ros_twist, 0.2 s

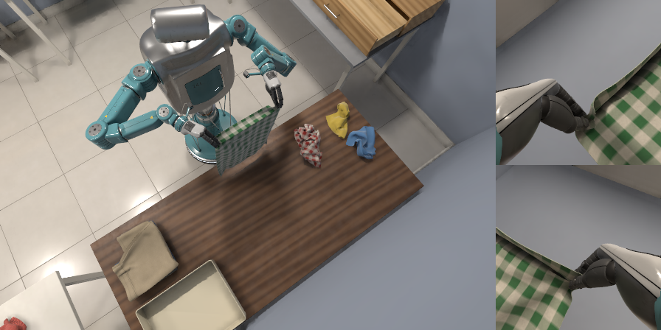R 492 -149 492, 70 36 -62, 63 12 77, 0, tips 14 40 126, 21 51 126, 4 50 126. L 495 153 491, 75 -17 -64, -63 14 -77, 0, tips 14 -34 125, 17 -47 124, 5 -48 126. Base. Camera 886 -271 1487, -24 17 -96, 57 82 0

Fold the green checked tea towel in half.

right_twist: {linear: {x: 0.018, y: -0.001, z: -0.109}, angular: {x: -0.04, y: 0.02, z: -0.03}}
right_gripper: {position: 0.000}
right_thumb: {thumb_x: 0.000, thumb_y: 0.000, thumb_z: 0.000}
right_index: {index_x: 0.000, index_y: 0.000, index_z: 0.000}
right_middle: {middle_x: 0.000, middle_y: 0.000, middle_z: 0.000}
left_twist: {linear: {x: 0.018, y: -0.001, z: -0.107}, angular: {x: 0.01, y: 0.01, z: 0.00}}
left_gripper: {position: 0.000}
left_thumb: {thumb_x: 0.000, thumb_y: 0.000, thumb_z: 0.000}
left_index: {index_x: 0.000, index_y: 0.000, index_z: 0.000}
left_middle: {middle_x: 0.000, middle_y: 0.000, middle_z: 0.000}
cmd_vel: {linear: {x: 0.000, y: 0.000}, angular: {z: 0.00}}
